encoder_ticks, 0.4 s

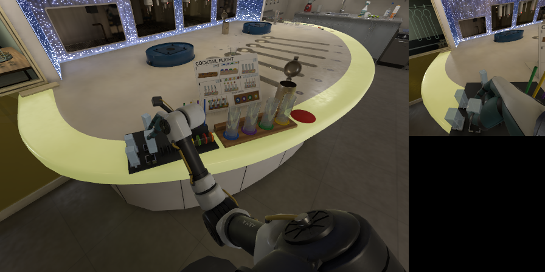R joints 29 5 109 21 -82 47, 594 -174 161, 29 65 -71, 91 -40 0, 18, tips 15 23 124, 15 66 126, 6 45 63, -10 42 56, -22 41 51. Torso joints 405. Base. Head -35 41. Camera 65 -51 595, 60 -43 -67, -58 -81 1
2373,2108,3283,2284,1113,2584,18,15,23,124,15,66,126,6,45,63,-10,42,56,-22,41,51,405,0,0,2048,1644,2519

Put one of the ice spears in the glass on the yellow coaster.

2417,2235,3332,2277,1049,2746,2,16,32,123,16,58,124,6,45,62,-10,44,55,-21,41,51,405,0,0,2048,1646,2518
